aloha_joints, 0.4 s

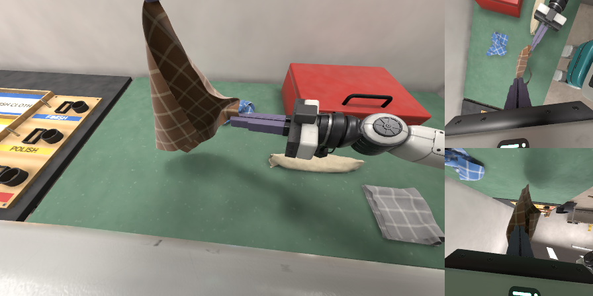R joints 80 62 -95 127 147 -9 -71, 414 0 1007, 26 95 -20, -97 26 -1, 2. L joints 153 23 -120 77 143 -97 159, 427 132 1225, 11 -7 -99, -91 -40 -7, 2. Torso joints 310. Base. Head 6 54. Camera 142 7 1268, 58 6 -81, 10 -99 0
[2.675, 0.398, -2.102, 1.350, 2.491, -1.700, 2.768, 0.01, 1.402, 1.087, -1.662, 2.221, 2.561, -0.162, -1.234, 0.01, 0.310, 0.000, 0.000, 0.000, 0.101, 0.949]

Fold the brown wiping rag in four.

[2.642, 0.582, -2.029, 1.481, 2.460, -1.669, 2.712, 0.00, 1.780, 1.065, -1.880, 2.226, 2.399, -0.287, -0.896, 0.00, 0.310, 0.000, 0.000, 0.000, 0.101, 0.949]
